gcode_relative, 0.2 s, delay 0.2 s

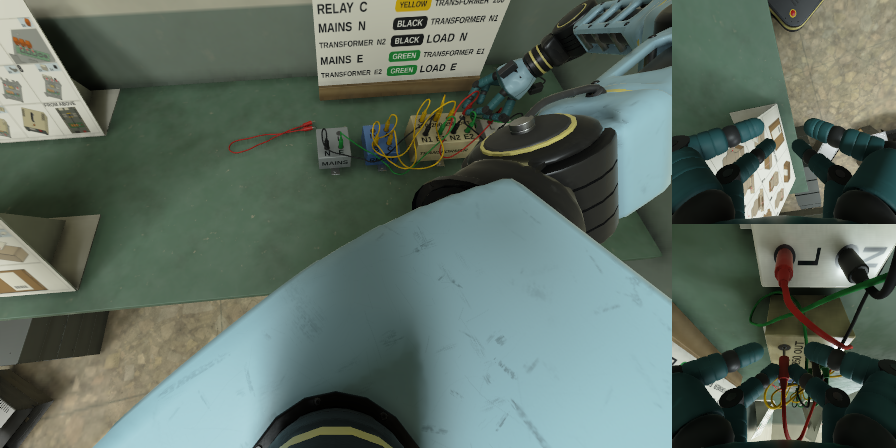R 266 -647 99, 31 40 -86, -82 57 -3, 32, tips 19 -24 109, 19 24 109, -19 11 129, -19 -11 130. L 459 331 325, 0 0 -100, -67 74 0, 32, tips 19 24 109, 19 -24 109, -19 -17 131, -19 17 131. Base. Head -40 68. Camera 95 -36 594, 29 -25 -92, -64 -76 0

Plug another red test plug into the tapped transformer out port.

T1 G91 G1 X-0.2 Y-0.2 Z0.4
T2 G91 G1 X-0.4 Y0.1 Z0.2 A0.0 B0.0 C0.0 S31.9
